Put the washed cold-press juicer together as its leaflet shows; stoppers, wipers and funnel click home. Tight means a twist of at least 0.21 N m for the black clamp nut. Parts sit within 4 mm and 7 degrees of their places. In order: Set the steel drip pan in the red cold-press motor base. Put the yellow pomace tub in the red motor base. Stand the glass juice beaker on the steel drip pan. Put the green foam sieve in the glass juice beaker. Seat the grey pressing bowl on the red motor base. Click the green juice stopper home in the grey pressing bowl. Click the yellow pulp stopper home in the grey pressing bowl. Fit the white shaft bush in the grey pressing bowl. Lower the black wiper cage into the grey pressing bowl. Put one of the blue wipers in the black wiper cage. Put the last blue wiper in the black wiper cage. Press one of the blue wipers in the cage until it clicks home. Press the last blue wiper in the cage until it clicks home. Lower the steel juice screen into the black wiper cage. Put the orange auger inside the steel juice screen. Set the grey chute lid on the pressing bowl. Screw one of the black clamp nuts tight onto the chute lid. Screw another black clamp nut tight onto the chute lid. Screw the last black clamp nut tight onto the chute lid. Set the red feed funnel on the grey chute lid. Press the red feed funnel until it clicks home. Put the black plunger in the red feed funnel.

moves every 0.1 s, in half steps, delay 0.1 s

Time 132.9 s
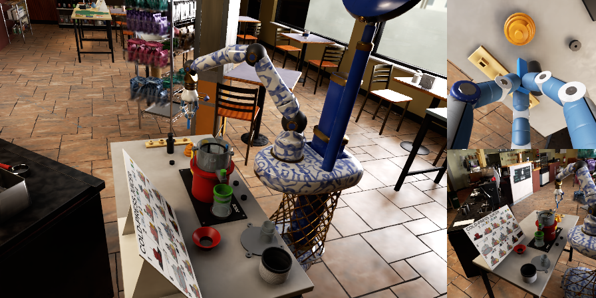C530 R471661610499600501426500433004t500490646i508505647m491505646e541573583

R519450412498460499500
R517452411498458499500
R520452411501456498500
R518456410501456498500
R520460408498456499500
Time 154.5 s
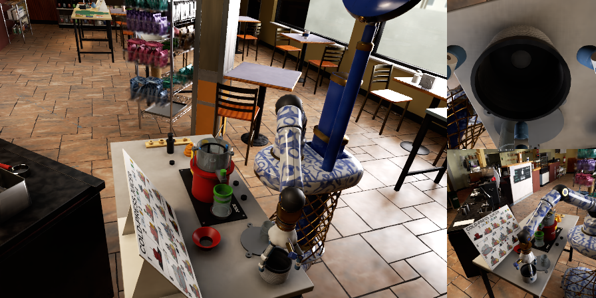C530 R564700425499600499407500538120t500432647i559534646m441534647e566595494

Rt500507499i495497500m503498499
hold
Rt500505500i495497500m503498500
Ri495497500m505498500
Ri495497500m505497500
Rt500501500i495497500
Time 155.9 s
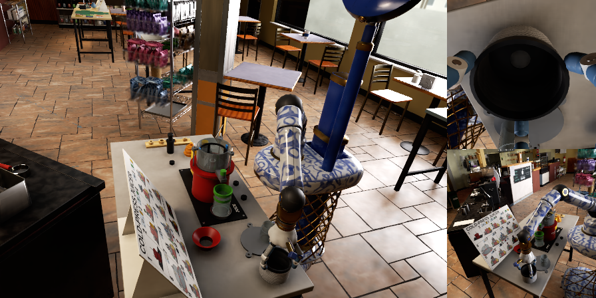C530 R564700425499600499407500538095t500442647i546527647m452527646e566595494

R500488500
R499466502
R491444516
R481432536
R472424552
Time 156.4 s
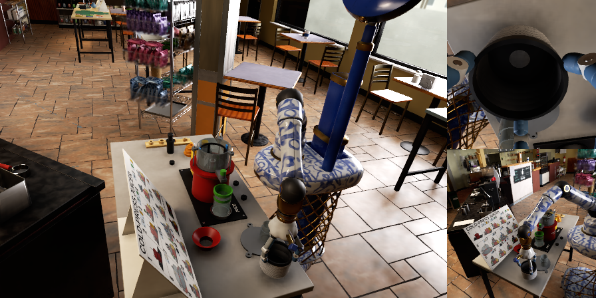C530 R562692427499600499407500538095t500442647i546526647m452527647e566590497

R467424560
R464426567
R461428571501498498500e490444572
R461432571e493450571
R458434571e502454568
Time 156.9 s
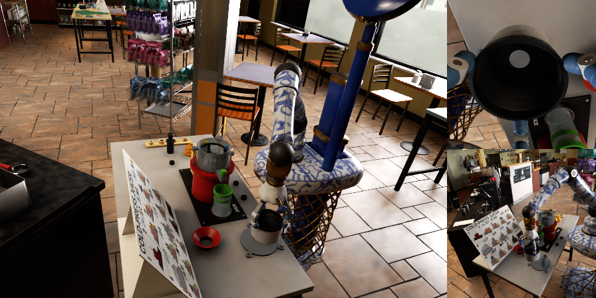C530 R553672444500600499407500537095t500442647i546526647m452527647e564573515

R459434574e510458569
R459436574
R459438574502498501500
R458438576
R457440577
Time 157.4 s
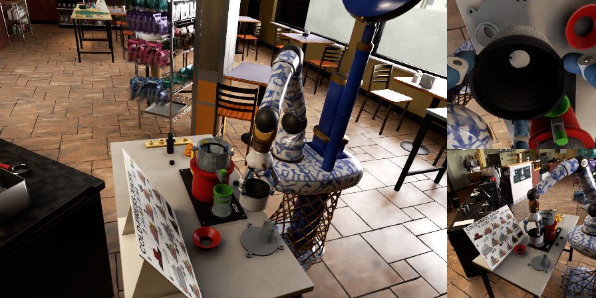C530 R540653467499600499407499536095t500442647i546526647m452527647e569560538

R455442579
R455444579
R455444579503498500500
R454446580
R454450580
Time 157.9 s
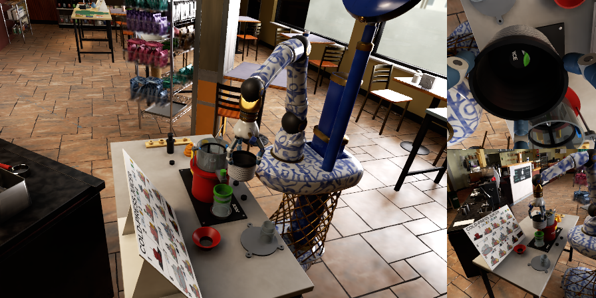C530 R529639486499600499406499535095t500442647i546526647m452527647e576555549

R453452582
R452456584
R451460585
R452466586502498501500
R451478588
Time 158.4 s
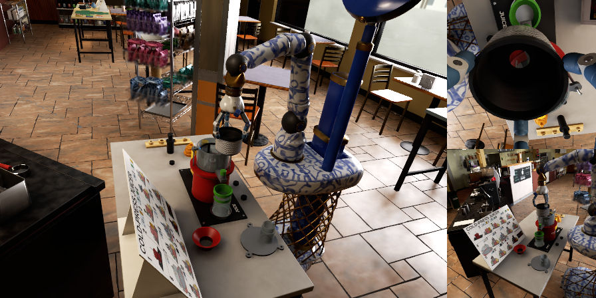C530 R516627509499600499406499535095t500442647i546526647m452527647e582553556

R450494590
R457518577
R466546557
R481558533
R491554516
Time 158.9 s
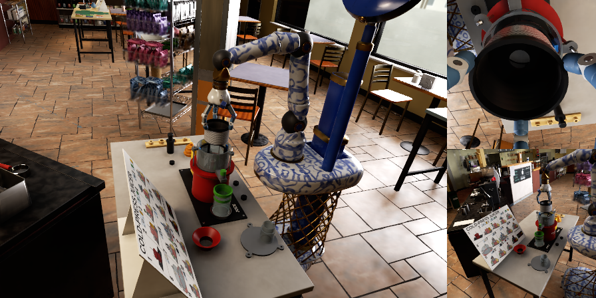C530 R504633530499600500406499534095t500442647i546526647m452527647e579554558

R499536504
R500516500
hold
hold
hold
R498506499
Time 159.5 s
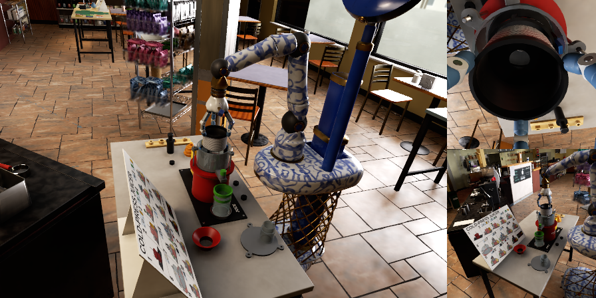C530 R504638530499600500406499534095t500442647i546526647m452527647e578554558

R496514499
R496518499500500497500
R498518499
R500518500
R502520501
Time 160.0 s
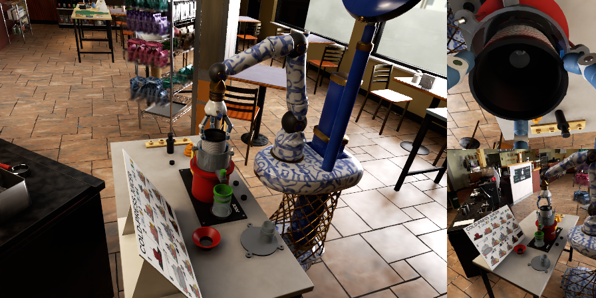C530 R503643530500600500406500534095t500442647i546526647m452527647e575554558

R502526501
R500530500
R500530500
R500526500
R500522500
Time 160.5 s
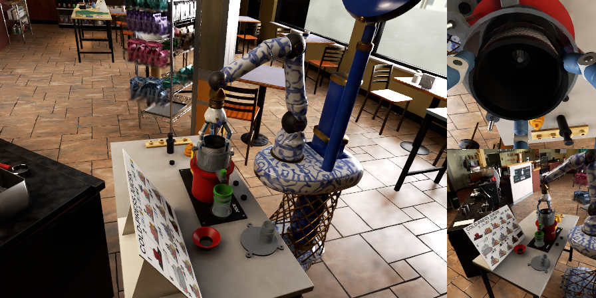C530 R504651530500600500406500534095t500442647i546526647m452527647e573555557

R500518500
R502516501
R502514501
R500512500
R500512500
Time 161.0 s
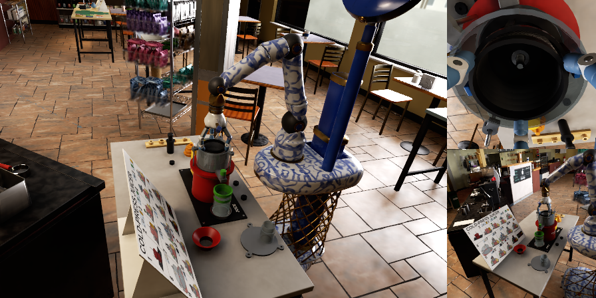C530 R503656530500600500406500534095t500442647i546526647m452527647e571556556

R500510500
R500508500
hold
hold
R500502500t500509500i489493499m511494499
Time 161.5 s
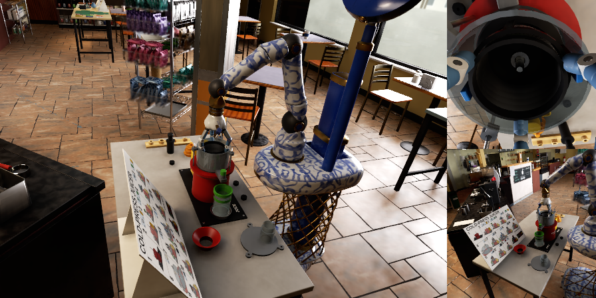C530 R504657530499600500406499534095t500442647i546526647m452527647e570556556

R500500500t500503500i496498500m504498500
R500498500t500499500i501500500m499500500
R498494499t500499500i501501500m499501500
R498480499t500498500i502501500m498501500
R500466500t500498500i502501500m498502500
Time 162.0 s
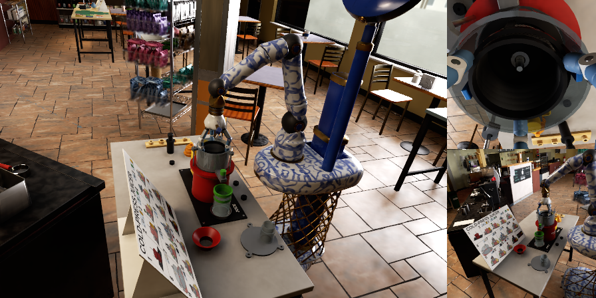C530 R503656530500600500406500534098t500440647i547527647m451528647e571556556

R502462501t500497500i506503500m496502500
R500466500t500499500i505503500m497502500
R500482500t500501500m498502500
R500494500
hold
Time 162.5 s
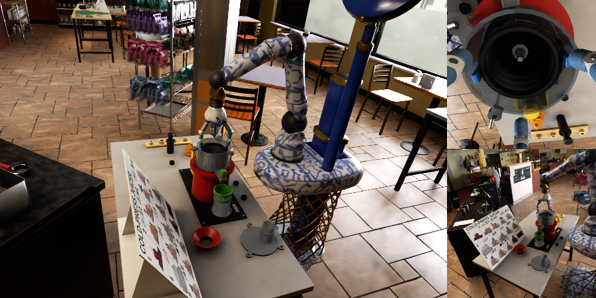C530 R504649530500600500406500534106t500439647i553530647m447530647e574555557

hold
R493488517t500505500i498499500m502499500
R485476538t500510500i493496500m507496500
R478472561500498500500t500513500i490494500m510494500
R473474579t500509500i489494500m510494500
R469486591i489494500m510494500
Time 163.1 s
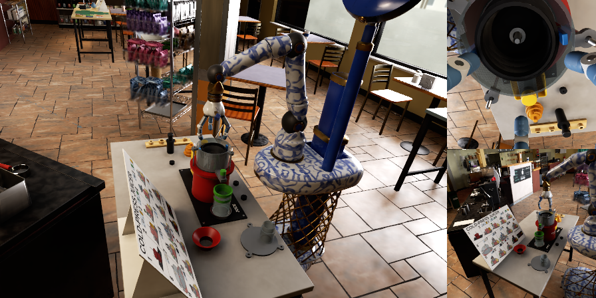C530 R500644540500600500406500533087t500450647i545526647m454526647e574555559

R468500595t500503500i489494500m510494500
R466516594t500505500i489494500m511494500
R465528593502498501500t500510500i489494500m511494500
R467540590t500512500i489494500m511494500
R471548585t500512500i495497500m506497500
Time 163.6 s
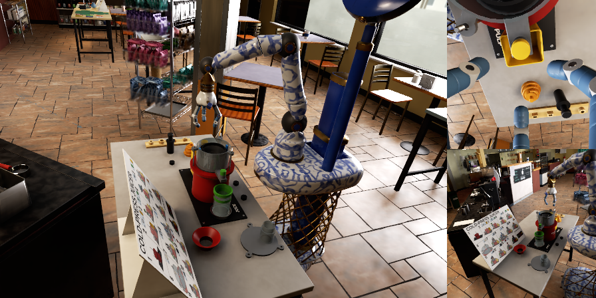C530 R492646563500600500406500533062t500457647i531518647m468519647e568556563

R473556582t500512500i495497500m505497500
R473560579500498503500t500505499i493496498m507496498
R472564576t500519492i474485487m526485487
R473566572t500504499i496498499m504498499
R475572568t500516495i484491492m516491492e447534539
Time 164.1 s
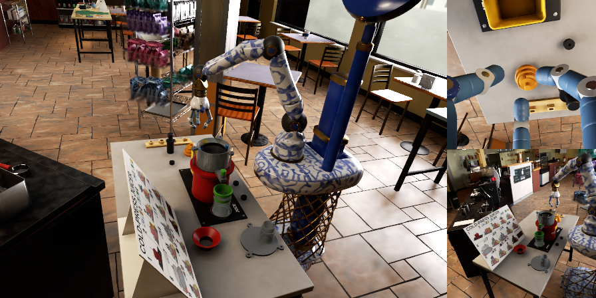C530 R483664588499600500405500532017t500479643i512507641m488507641e551564571

R476574567t500492504i514508506m487507506
R478576565
R477576562502498501500
R479572556
R483564547i502501501
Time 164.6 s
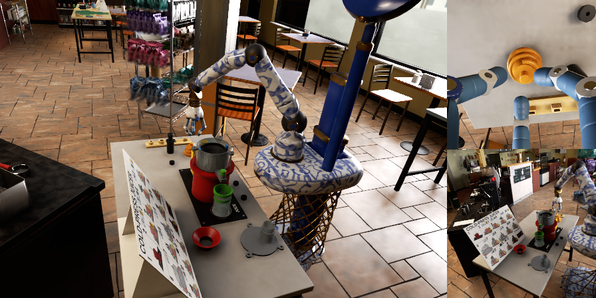C530 R477682605500600500405500531034t500474646i521512646m479512646e539573580

R488548533
R492530521
R496514509
hold
hold
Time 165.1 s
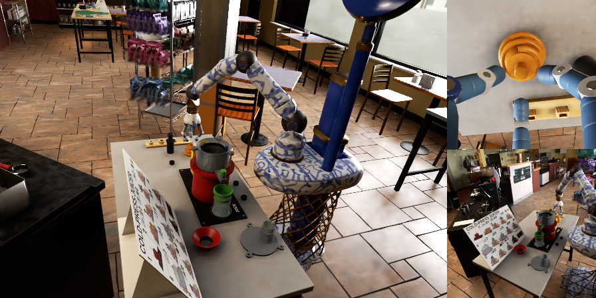C530 R474694613499600501405499531038t500473646i523514647m477513646e533582586

hold
hold
R500516500
R500534500
R500538500
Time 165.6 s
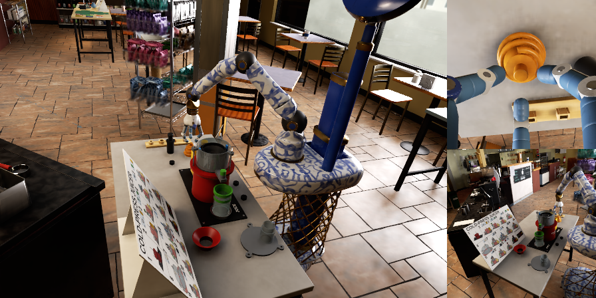C530 R474697613499600501405499531038t500473646i523514647m477513646e531583586

R501532498
R501518498
R500506500
hold
hold
Rt500503500i497498500m502499500
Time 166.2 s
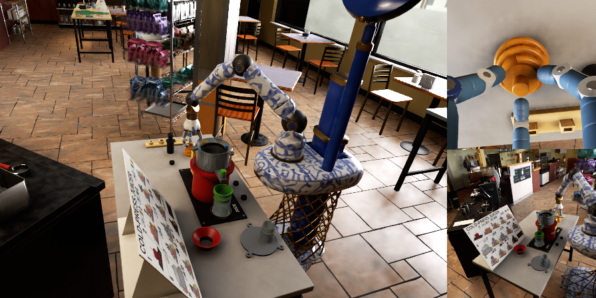C530 R474702613499600501405499531038t500473646i523514647m477513646e530586587

Rt500505500i495497500m504498500
hold
Rt500505500i495497500m504498500
Rt500505500i495497500m504498500
Rt500505500i495497500m504498500
Rt500505500i495497499m504498500
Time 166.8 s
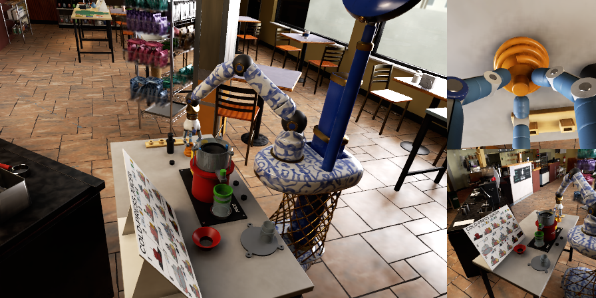C530 R474702613499600501405499531023t500481646i516509647m482510647e530586587

Rt500505500i495497499m504498500
Rt500505500i495497500m504498500
Rt500499500i499500500m504497500
Rt500501500i499499500m501500500
Rt500511495i487492492m512493493
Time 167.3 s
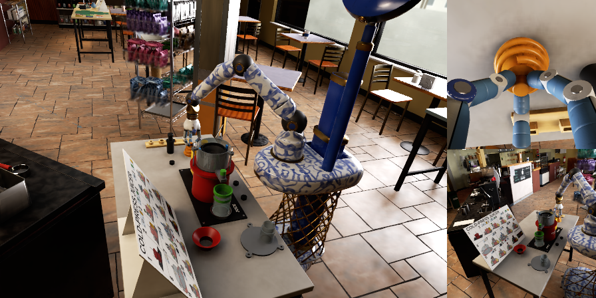C530 R474702613499600501405499531015t500484647i513508647m486508647e530586587

Rt500520490i477487485m521488486
Rt500520489i476486483m522487484
R500496500
R500476500t500518490
R501450498m521487486
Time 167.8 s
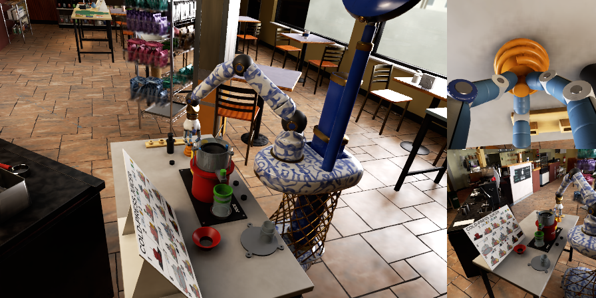C530 R474701613499600501405499531011t500486646i511507646m488507646e530586587

R505428489
R509412477t500519489i476485482m523487484
R511406464t500522487i473483479m525485481
R516408455t500524485i471482476m528484478
R519414447t500525484i470481474m529483477
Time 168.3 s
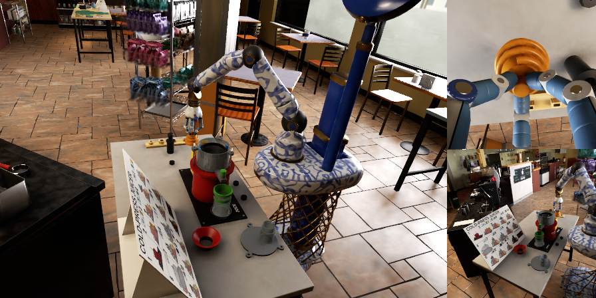C530 R476677606499600501405498531011t500487646i511507646m488507646e541572579

R521418441
R522422435498502499500
R525426432
R526430430
R526430427
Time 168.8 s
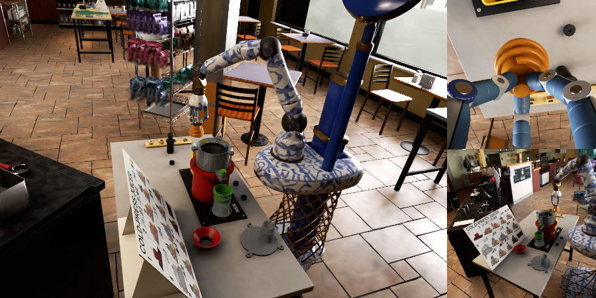C530 R483656588498600501405498532011t500487646i511507646m488507646e556561570

R527434426
R526438423
R527440421500502497500
R528442417
R528448417
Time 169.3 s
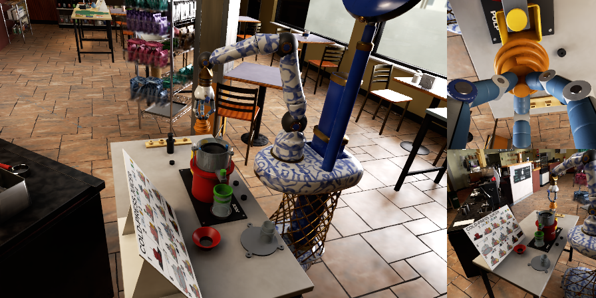C530 R490641569499600501406499533011t500487646i511507646m488507646e568556564

R531452413
R532458412500502500500
R531464409
R533478410
R532494412498500499500
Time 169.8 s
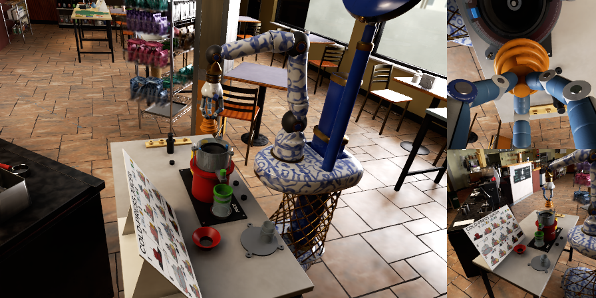C530 R499630545499600501406498534011t500487646i511507646m488507646e578554561

R526520427
R518544448
R509550474
R504542491
R501522498
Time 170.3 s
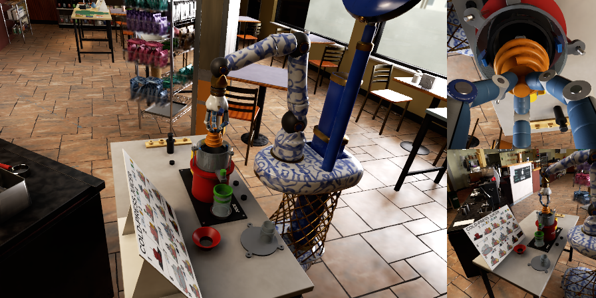C530 R504638530499600501406499534011t500487646i511507646m488507646e578554558

R500506500
hold
hold
R499510502497500500500
R502522501
R502530501497500500500
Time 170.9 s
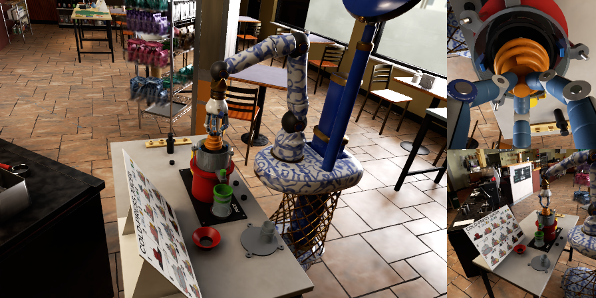C530 R504641530499600499406499534011t500487646i511507646m488507646e577554558

R500532500
R500532500
R500532500
R500532500
R500532500
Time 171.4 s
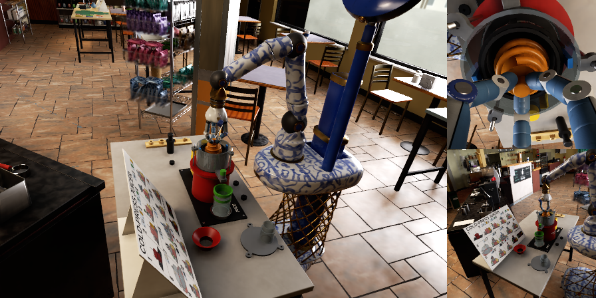C530 R504652530499600498406500534011t500487646i511507646m488507646e573555557

R500532500
R502530501
R500518500
hold
hold
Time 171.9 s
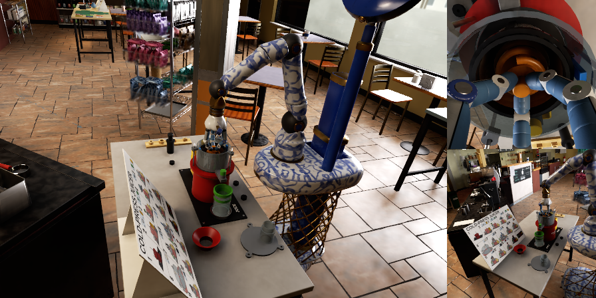C530 R504658530499600498406500534011t500487646i511507646m488507646e570556557

Rt500513493i483489489m516490490
R500498500t500500501i499500500m501500500
Rt500499500i501500500m499500500
R500494500t500499500i501501500m499501500
R500476500t500499499i501501499m499501499
R502454497t500498499i501501499m498501499
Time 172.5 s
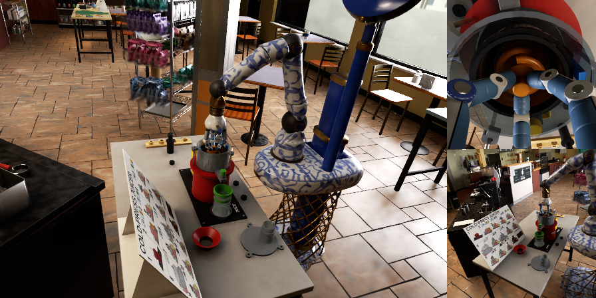C530 R504658530499600498406500534016t500484647i513508647m486509646e571555557

R512442487t500491500i508504500m492504500
R526444472t500486500i513507500m488507501
R542454449t500483500i516509500m484509501
R556470432t500482500i517510500m483509500
R565488424501500498500t500483500i516509500m484509500
